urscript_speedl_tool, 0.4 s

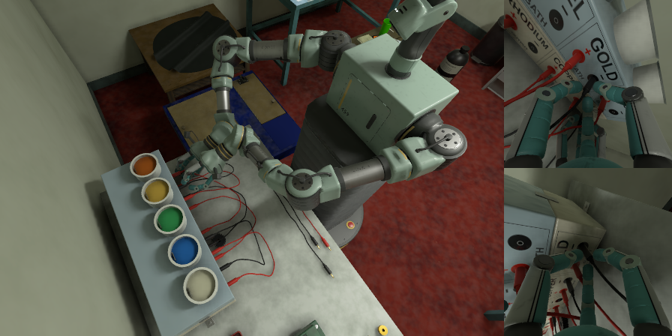R -251 944 496, -72 48 -49, 48 86 14, 19, tips 0 -17 146, 15 9 146, -15 9 146. L -198 853 409, -76 48 -44, -42 -88 -24, 20, tips 0 18 146, 16 -10 147, -15 -9 146. Base. Camera 1788, 2 88 48, 100 -2 0

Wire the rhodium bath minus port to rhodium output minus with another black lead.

speedl(in_tool([0.000, 0.000, -0.005, 0.00, 0.00, 0.00]), a=5) # right
rq_move(219) # right
set_thumb([0.000, 0.000, 0.000]) # right
set_index([-0.004, 0.000, 0.001]) # right
set_middle([0.000, 0.000, 0.000]) # right
speedl(in_tool([0.000, 0.000, -0.002, 0.00, 0.00, 0.00]), a=5) # left
rq_move(219) # left
set_thumb([0.000, 0.000, 0.000]) # left
set_index([0.000, 0.000, 0.000]) # left
set_middle([0.000, 0.000, 0.000]) # left
set_base([-0.001, 0.000, -0.002])
